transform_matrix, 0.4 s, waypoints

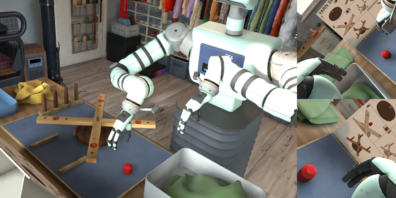R 520 -102 91, -1 -1 -100, 100 5 -1, 50, tips 13 8 105, 18 70 106, 3 71 105. L 394 77 204, 0 -1 -100, -100 1 0, 81, tips 13 10 103, 18 -89 104, 3 -90 105. Base. Camera 1075 446 678, -69 -56 -46, -66 74 9
right matrix: -0.049 0.999 -0.010 0.520 0.999 0.049 -0.012 -0.102 -0.012 -0.011 -1.000 0.091; gripper: 0.050; thumb: 0.013 0.008 0.105; index: 0.018 0.070 0.106; middle: 0.003 0.071 0.105
left matrix: -0.008 -1.000 -0.001 0.394 -1.000 0.008 -0.005 0.077 0.005 0.001 -1.000 0.204; gripper: 0.081; thumb: 0.013 0.010 0.103; index: 0.018 -0.089 0.104; middle: 0.003 -0.090 0.105
base: 0.000 0.000 0.000

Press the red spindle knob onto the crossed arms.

right matrix: -0.249 0.968 -0.002 0.540 0.968 0.249 -0.008 -0.039 -0.007 -0.004 -1.000 0.065; middle: 0.004 0.070 0.105
left matrix: -0.009 -1.000 -0.001 0.394 -1.000 0.009 -0.005 0.077 0.005 0.001 -1.000 0.204
